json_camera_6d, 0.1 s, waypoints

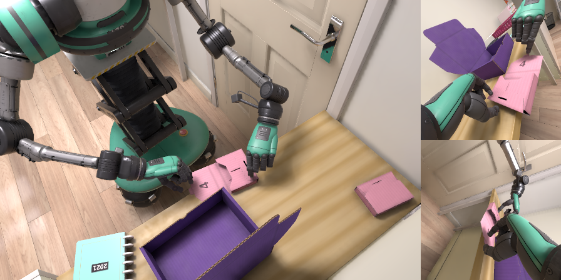R -73 127 850, 53 70 48, 77 -63 6, 11, tips 15 28 124, 16 64 125, 7 43 73, -10 40 65, -21 39 58. L 124 83 851, 1 80 60, 36 -56 74, 16, tips 15 -25 124, 15 -69 125, 6 -43 75, -9 -40 66, -22 -39 59. Base. Camera 792, -9 -55 -83
{"right": {"position": [-0.073, 0.127, 0.850], "rotation": [-0.347, -0.337, 0.875, 0.772, -0.633, 0.062], "gripper": 0.011, "thumb": [0.015, 0.028, 0.124], "index": [0.016, 0.064, 0.125], "middle": [0.007, 0.043, 0.073], "ring": [-0.010, 0.040, 0.065], "little": [-0.021, 0.039, 0.058]}, "left": {"position": [0.124, 0.083, 0.851], "rotation": [-0.932, -0.211, 0.296, 0.364, -0.561, 0.744], "gripper": 0.016, "thumb": [0.015, -0.025, 0.124], "index": [0.015, -0.069, 0.125], "middle": [0.006, -0.043, 0.075], "ring": [-0.009, -0.040, 0.066], "little": [-0.022, -0.039, 0.059]}, "base": [0.000, 0.000, 0.000]}

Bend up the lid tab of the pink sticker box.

{"right": {"position": [-0.079, 0.123, 0.864], "rotation": [-0.301, -0.362, 0.882, 0.720, -0.693, -0.039], "gripper": 0.010, "thumb": [0.015, 0.029, 0.124], "index": [0.015, 0.065, 0.125], "middle": [0.007, 0.043, 0.073], "ring": [-0.010, 0.040, 0.065], "little": [-0.021, 0.039, 0.059]}, "left": {"position": [0.124, 0.087, 0.860], "rotation": [-0.930, -0.218, 0.297, 0.368, -0.574, 0.732], "gripper": 0.015, "thumb": [0.015, -0.025, 0.124], "index": [0.015, -0.067, 0.126], "middle": [0.006, -0.043, 0.074], "ring": [-0.009, -0.040, 0.065], "little": [-0.021, -0.039, 0.060]}, "base": [0.000, 0.000, 0.000]}
